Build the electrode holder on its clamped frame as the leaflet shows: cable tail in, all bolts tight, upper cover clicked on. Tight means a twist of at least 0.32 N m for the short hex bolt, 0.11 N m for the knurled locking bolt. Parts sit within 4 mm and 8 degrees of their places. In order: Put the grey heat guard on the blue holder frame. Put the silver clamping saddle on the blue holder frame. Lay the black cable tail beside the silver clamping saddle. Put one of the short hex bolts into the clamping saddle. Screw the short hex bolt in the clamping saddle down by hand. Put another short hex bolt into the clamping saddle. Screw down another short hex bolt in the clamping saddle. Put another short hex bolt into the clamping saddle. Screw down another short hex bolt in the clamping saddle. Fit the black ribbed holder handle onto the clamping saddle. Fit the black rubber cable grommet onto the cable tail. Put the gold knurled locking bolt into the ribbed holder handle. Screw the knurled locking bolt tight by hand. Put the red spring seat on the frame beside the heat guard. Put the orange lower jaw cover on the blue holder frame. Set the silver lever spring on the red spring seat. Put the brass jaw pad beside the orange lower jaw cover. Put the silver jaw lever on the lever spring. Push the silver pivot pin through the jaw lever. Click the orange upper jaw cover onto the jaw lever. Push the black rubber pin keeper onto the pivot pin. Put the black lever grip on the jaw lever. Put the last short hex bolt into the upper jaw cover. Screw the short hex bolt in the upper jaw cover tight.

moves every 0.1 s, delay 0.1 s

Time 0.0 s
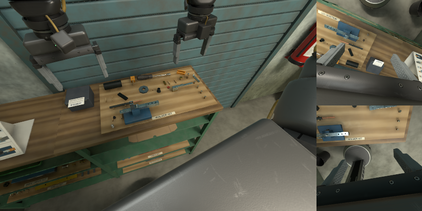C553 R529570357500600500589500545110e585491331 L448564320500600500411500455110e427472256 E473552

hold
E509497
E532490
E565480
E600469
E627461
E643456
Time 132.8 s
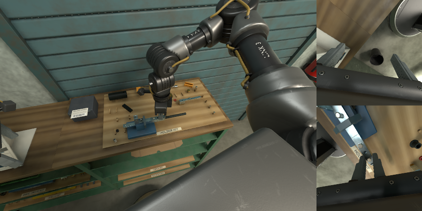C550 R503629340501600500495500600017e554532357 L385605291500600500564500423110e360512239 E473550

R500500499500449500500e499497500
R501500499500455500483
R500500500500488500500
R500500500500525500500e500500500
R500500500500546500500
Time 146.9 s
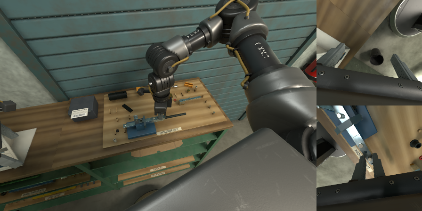C550 R503629340501600500495500600017e554533358 L385605291500600500564500423110e360512240 E473550

R500500499500449500500
R500500499500455500483e500497500
R500500500500487500500
R500500501500524500500
R500500501500546500500
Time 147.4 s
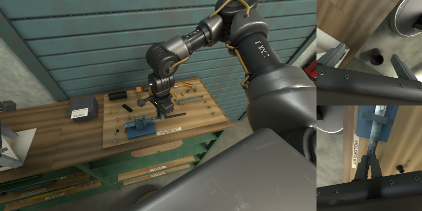C550 R503629340501600500443500583009e553532357 L385605291500600500564500423110e360512240 E473550

R500500501500551500500e501501500
R500500501501551500500
R500500501501547500500
R500500500500500500500
hold
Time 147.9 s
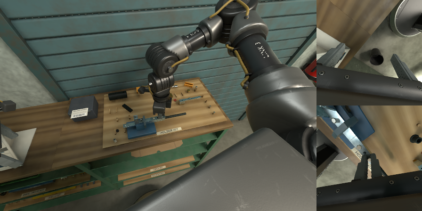C550 R503629340501600500512500599009e554533357 L385605291500600500564500423110e360512239 E473550

hold
hold
hold
R500500500500500500510
hold
hold
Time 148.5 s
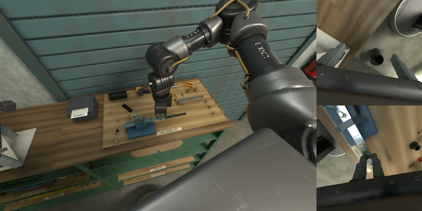C550 R503629340501600500500500600019e554533358 L385605291500600500564500423110e360512239 E473550

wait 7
R501491500
R505482502500499500500e508484496
R520484508500494500500e525485496
R538493514500489500500
R552501520500486500500
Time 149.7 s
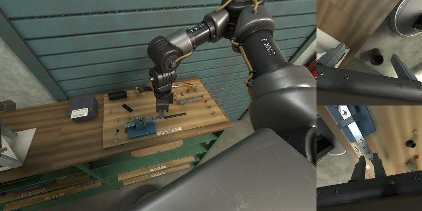C550 R506624342501600500497500600019e558529356 L385605291501600500564500423110e360512240 E473550

R558505523500484500500
R560507523500483500500
R560506523500483500500e563508482
R559505523500483500500
R559505523500483500500
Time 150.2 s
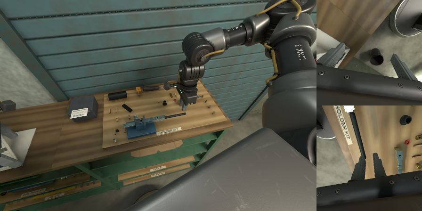C550 R533626352500600500471500596019e588532351 L385605291500600500564500423110e360512239 E473550

R559506523500484499500
R559506523500484499500
R555506522500484500500e537511476
R550505520501485500500
R538503515501489499500
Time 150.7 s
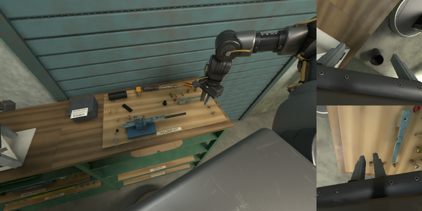C550 R564629364499600499443500582019e616540336 L385605291500600500564500423110e360512239 E473550

R527502511501492499500
R513501506
hold
hold
hold
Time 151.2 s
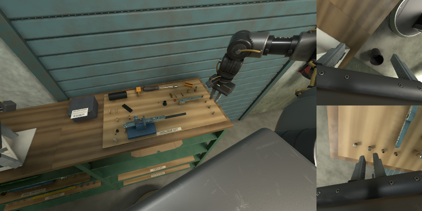C550 R574630368500600500436500577019e620542333 L385605291500600500564500423110e360512239 E473550

R500499500
R500501500
R499510501500497500500
R499520501500495500500
R499527501500495500500
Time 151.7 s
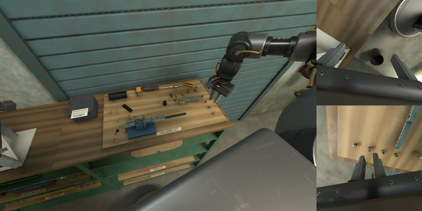C550 R574632368500600500434500575019e619542334 L385605291500600500564500423110e360512240 E473550

R500528500500497500500
R500522500500498500500
R500514500
R499506500
hold
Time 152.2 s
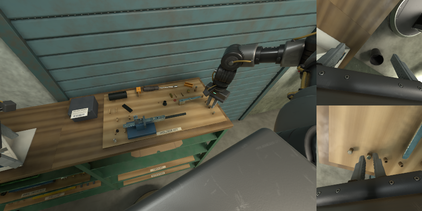C550 R574643368500600500431500572019e617546336 L385605291500600500564500423110e360512239 E473550

hold
hold
R501500500500500500481
hold
hold
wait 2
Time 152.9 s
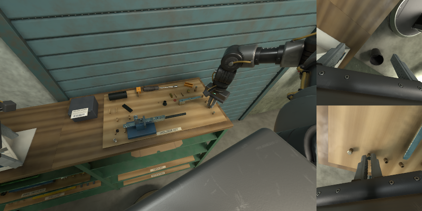C550 R574643368500600500431500572009e617546336 L385605291500600500564500423110e360512240 E473550

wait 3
R500489500
R498478499500499500500
R490473496500489500500
R481477492500478500500
R473483490500468500500
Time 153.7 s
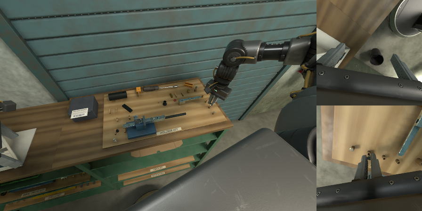C550 R572636367500600500424500565009e617543336 L385605291500600500564500423110e360512240 E473550

R469489488499464500500
R467492487499461500500
R467492487500461500500
R467492486500460500500
R467492486500461500500
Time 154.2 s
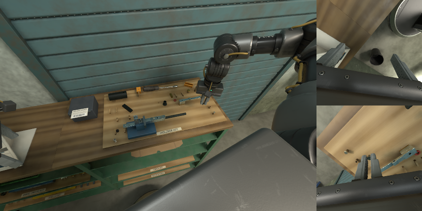C550 R556630361501600500400501507009e608539343 L385605291500600500564500423110e360512239 E473550

R467492487499461501500e474488513
R467492487499461501500e474486512
R467491487500460500500
R467491487500460500500
R467492487500461500500
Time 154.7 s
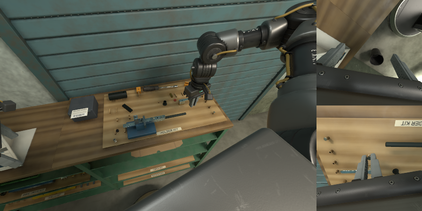C550 R541626356500600500415500448009e597534348 L385605291500600500564500423110e360512239 E473550

R467492487499461501500
R467492487500461500500
R468492487500461500500e465487507
R468492487500461500500
R467491487499461500500
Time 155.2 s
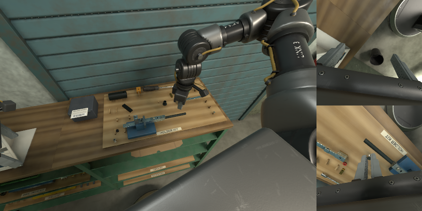C550 R525622349501600500467500406009e580529353 L385605291500600500564500423110e360512239 E473550

R467491487499461500500
R467492487500461501500
R468492487500461501500e466490500
R468492487500462500500e465488499
R471494489500465500500
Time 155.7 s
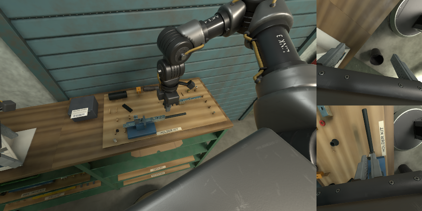C550 R509618343500600500534500406009e563524355 L385605291500600500564500423110e360512239 E473550

R476497490499471500500
R486503494499482500500
R494509497
R499515500
R501517500500500501500
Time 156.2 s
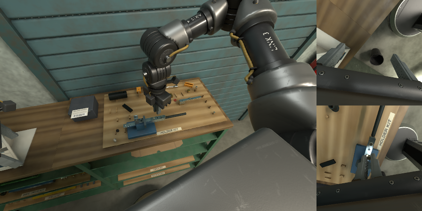C550 R499619339501600499569499428009e551524355 L385605291500600500564500423110e360512240 E473550

R501513500
hold
hold
hold
R500505500
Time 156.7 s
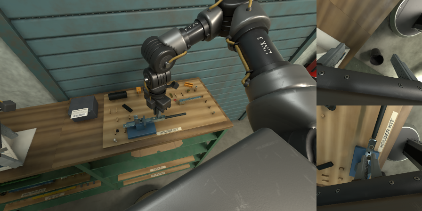C550 R499623339500600499569500428009e551527356 L385605291500600500564500423110e360512240 E473550

R500510500
R500509500
R500504500501500500500
hold
hold
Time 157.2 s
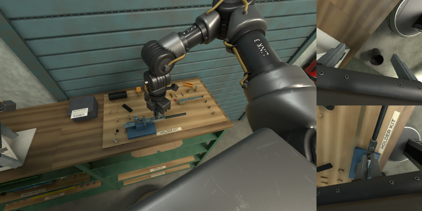C550 R499626339500600500569500428009e550529356 L385605291500600500564500423110e360512239 E473550

hold
hold
R501501501
R501502500
R500503500
R500503500
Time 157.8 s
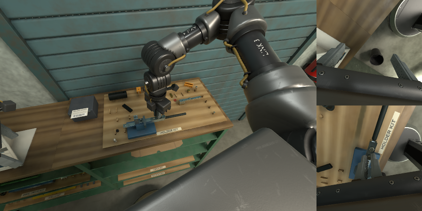C550 R499627339500600500569500428009e550530357 L385605291500600500564500423110e360512239 E473550

R500503500
R500502500
R500500500
hold
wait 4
R500500500500523500500
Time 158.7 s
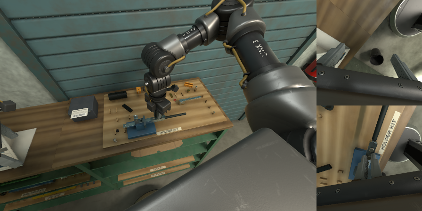C550 R499628339500600500569500428009e550530357 L385605291500600500564500423110e360512240 E473550

R500500500500546500500
R500500500500558500500
R500500500500558500500e501502501
R500500500500559500500
R500500500500559500500
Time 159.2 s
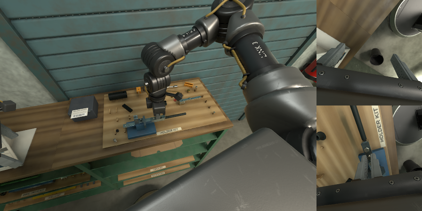C550 R499628339500600500496500400009e551532357 L385605291500600500564500423110e360512240 E473550

R500500501500559500500
R500500501500559500500e500502500
R500500501501560500500
R500500501501559500500
R500500501501559500500
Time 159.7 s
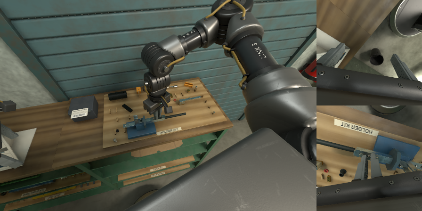C550 R499628339500600500419500442009e551534358 L385605291500600500564500423110e360512240 E473550

R500500501500559500500e500500500
R501500500500559500500e498491498
R501500500501559500500e498490498
R501500500501559500500
R501500500500559500500e500501500
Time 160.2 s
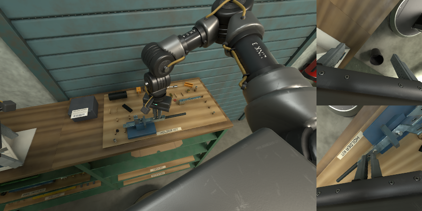C550 R499628339500600500408500539009e551533357 L385605291500600500564500423110e360512240 E473550

R501500500500559500500
R501500500500555500500
R501500500500537500500
hold
R501500500500503500500
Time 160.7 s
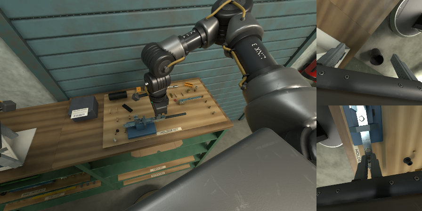C550 R499628339500600500473500596009e551534358 L385605291500600500564500423110e360512240 E473550

hold
hold
R501500500500501500510
R501500500500499500508
R500501500500486500500
R500502500500472500500e497497499
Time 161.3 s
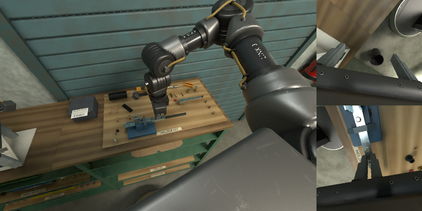C550 R499628339500600500476500597011e552534358 L385605291500600500564500423110e360512240 E473550

R499503500500463500500
R499502500500467500483
R500501499500496500500
R500501500500528500500
R500501500500546500500e499502500
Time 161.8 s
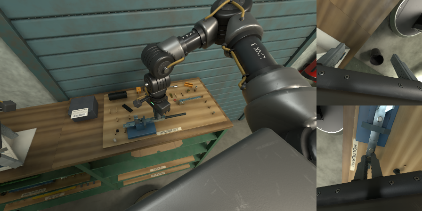C550 R499629339500600500439500579010e551534358 L385605291500600500564500423110e360512240 E473550

R500501500500550500500
R500501500500551500500
R500501500500549500510
R500501500500532500507
R500501500500511500500
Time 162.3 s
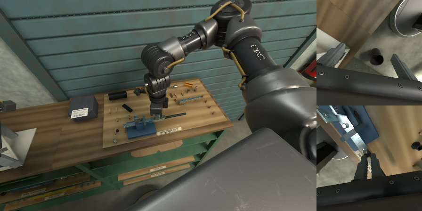C550 R499629339500600500517500599010e551535358 L385605291500600500564500423110e360512240 E473550

R500501500500484500500e500498500
R500500500500463500500
R500499500500452500500
R500499500500450500500e499496499
R500499500500449500500
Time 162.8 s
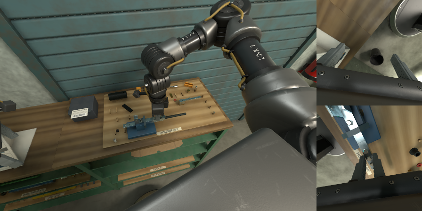C550 R499629339500600500478500598017e551535358 L385605291500600500564500423110e360512240 E473550

R500500500500456500483
R500500499500487500500e500498500
R500500500500524500500
R500500500500546500500
R500500500500551500500e502502501
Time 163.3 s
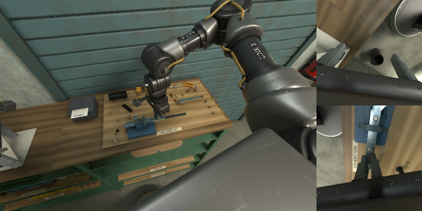C550 R499629339500600500450500587009e550534358 L385605291500600500564500423110e360512240 E473550

R500500500500551501500
R500500500500548500510
R500500500500532500508
R500500500500511500500
R500500500500484500500
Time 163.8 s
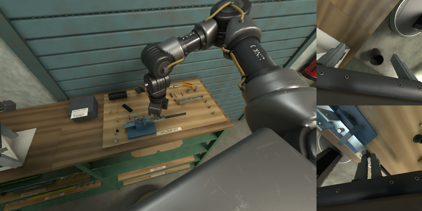C550 R499629339500600500527500596010e551536358 L385605291500600500564500423110e360512239 E473550

R500500500500462500500e499496499
R500500500500450500500
R500500500500449500500
R500500499500450500500e498496499
R500500500500455500483
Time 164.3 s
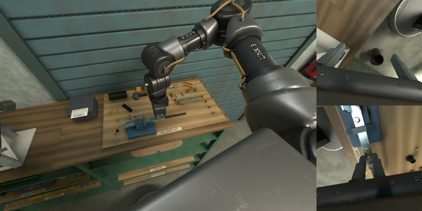C550 R499629339500600500470500595017e551534358 L385605291500600500564500423110e360512239 E473550

R500499500500487500500
R500500500500524500500
R500500500500546500500
R500500500500550500500e502501501
R500500500500551500500
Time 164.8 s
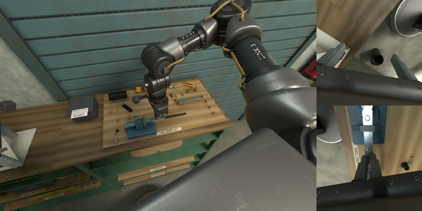C550 R499629339500600500466500594009e551535358 L385605291500600500564500423110e360512239 E473550

R500500500500548500510
R500500500500532500508
R500500500500511500500
R500500500500484500500
R500499500500462500500e499495499
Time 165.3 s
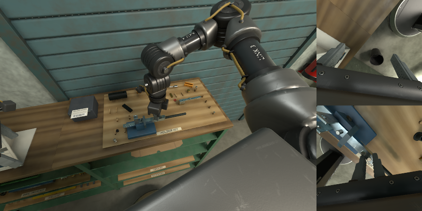C550 R499629339500600500528500596017e551536358 L385605291500600500564500423110e360512239 E473550

R501499500500451500500
R501500500500449500500
R500500499500450500500
R500500500500455500483e499496499
R500500500500488500500
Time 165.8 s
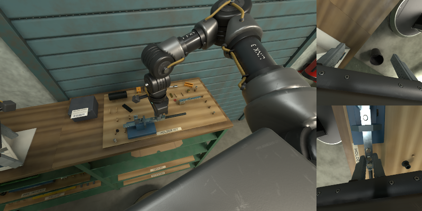C550 R499629339500600500447500585017e551534358 L385605291500600500564500423110e360512239 E473550

R500500500500524500500
R500500500500546500500
R500500500500550500500e501502501
R500500500500551500500
R500500500500547500500
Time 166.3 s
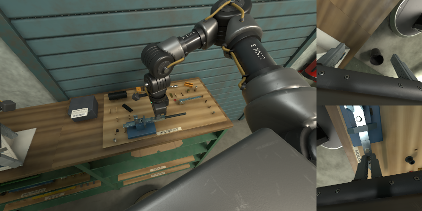C550 R499629339500600500483500599009e551535358 L385605291500600500564500423110e360512239 E473550

R500500500500531500500
hold
hold
hold
R500500500500501500510
R500500500500498500508
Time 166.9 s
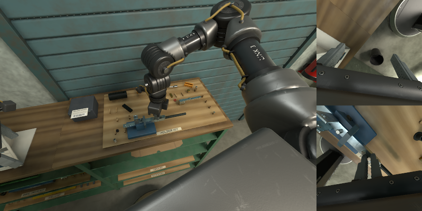C550 R499629339500600500528500596009e551536358 L385605291500600500564500423110e360512240 E473550

R500500500500482500500e498497499
R500500500500463500500
R500499500500451500500
R500499500500448500500e501496500
R500500500500449500500
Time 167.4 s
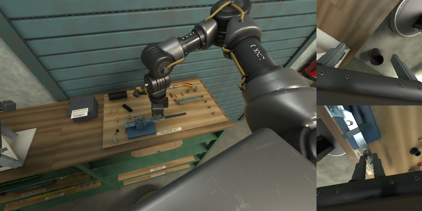C550 R499629339501600500488500599017e551535358 L385605291500600500564500423110e360512240 E473550

R500500500500456500483
R500500499500488500500e500498500
R500500500500524500500
R500500500500546500500
R500500500500550500500e500502500
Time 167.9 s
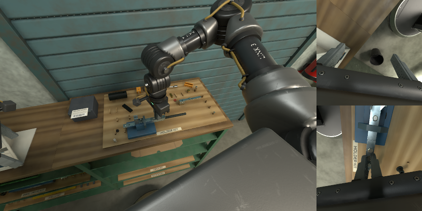C550 R499629339500600500451500587009e551534358 L385605291500600500564500423110e360512239 E473550

R500500500500551501500
R500500500500548500510
R500500500500532500508
R500500500500511500500
R500500500500483500500
